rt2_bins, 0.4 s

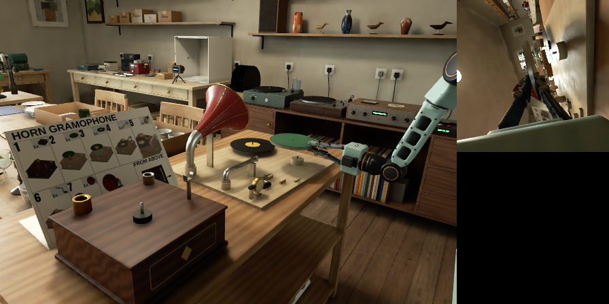R 570 -346 911, 99 -11 5, 5 0 -100, 10. Base. Camera 174 780 1291, 54 -78 -33, -82 -57 2

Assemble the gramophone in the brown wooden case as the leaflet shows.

0 147 198 155 127 129 131 255 128 128 128
